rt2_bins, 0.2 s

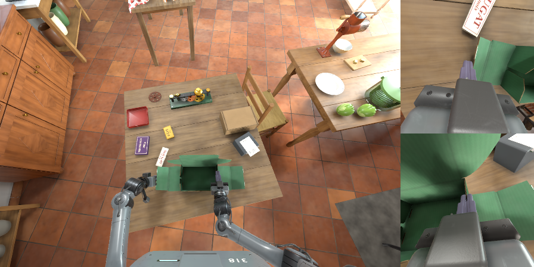R 310 -104 72, 87 2 -50, 2 -100 0, 2. L 289 276 52, 26 -18 -95, 1 -98 19, 0. Base. Head 0 69. Camera 216 0 986, 36 0 -93, 0 -100 0

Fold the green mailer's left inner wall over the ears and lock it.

0 128 128 128 128 128 128 244 127 108 140 102 128 129 255 128 128 128 128 128
